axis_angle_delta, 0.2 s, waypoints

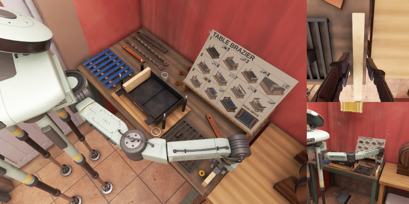R 662 -520 74, 0 0 -100, 27 -96 0, 36. Base. Camera 281 -621 1022, 25 48 -84, 89 -46 0

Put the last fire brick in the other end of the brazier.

position: 0.0 0.0 0.0; gripper: 1.1
base: 0.0 0.0 0.0
